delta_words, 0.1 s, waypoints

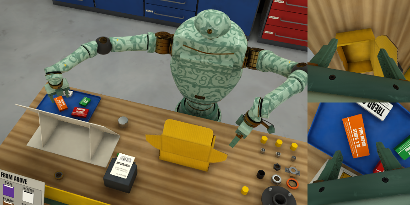R -478 1284 1177, -8 98 15, 87 0 49, 67. L 369 1147 825, -27 96 0, -57 -16 -80, 81. Base. Camera 1359, 1 75 67, 100 -1 0

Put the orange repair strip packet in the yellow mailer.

R left 6 down 17 away 7 ccw 1 close 4 L right 0 cw 1 B500500500
